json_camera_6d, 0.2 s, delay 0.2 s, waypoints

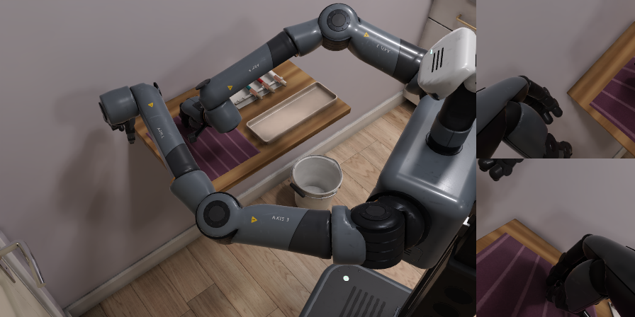R -138 -96 1388, -16 43 89, -56 -78 28, 0, tips 17 40 122, 24 55 124, 6 55 124, -13 42 60. L -293 -71 1282, 2 64 77, 43 69 -58, 37, tips 17 -20 124, 26 -74 124, 6 -73 124, -13 -40 67. Base. Camera 1887, -1 -63 -78
{"right": {"position": [-0.138, -0.096, 1.388], "rotation": [-0.811, 0.457, -0.365, -0.563, -0.779, 0.277], "gripper": 0.000, "thumb": [0.017, 0.040, 0.122], "index": [0.024, 0.055, 0.124], "middle": [0.006, 0.055, 0.124], "ring": [-0.013, 0.042, 0.060]}, "left": {"position": [-0.293, -0.071, 1.282], "rotation": [0.904, -0.338, 0.261, 0.427, 0.692, -0.582], "gripper": 0.037, "thumb": [0.017, -0.020, 0.124], "index": [0.026, -0.074, 0.124], "middle": [0.006, -0.073, 0.124], "ring": [-0.013, -0.040, 0.067]}, "base": [0.000, 0.000, 0.000]}

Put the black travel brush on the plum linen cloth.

{"right": {"position": [-0.138, -0.096, 1.388], "rotation": [-0.817, 0.451, -0.360, -0.556, -0.782, 0.283], "gripper": 0.002, "thumb": [0.017, 0.037, 0.123], "index": [0.024, 0.057, 0.125], "middle": [0.006, 0.057, 0.125], "ring": [-0.013, 0.041, 0.062]}, "left": {"position": [-0.293, -0.071, 1.282], "rotation": [0.902, -0.340, 0.266, 0.432, 0.690, -0.581], "gripper": 0.038, "thumb": [0.017, -0.020, 0.123], "index": [0.026, -0.072, 0.124], "middle": [0.006, -0.074, 0.125], "ring": [-0.013, -0.040, 0.066]}, "base": [0.000, 0.000, -0.001]}
